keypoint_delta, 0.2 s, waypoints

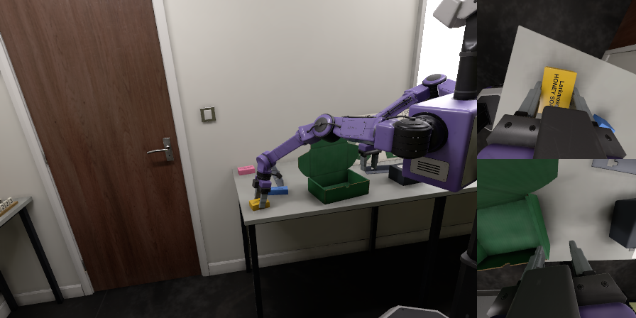R 581 576 1268, 0 100 0, 96 0 26, 50. L 36 671 1184, -22 97 -7, -29 0 96, 55. Base. Camera 695, -3 35 94, 100 10 0

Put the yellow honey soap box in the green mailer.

R500500500 L500500500501499496499499505 B500500500
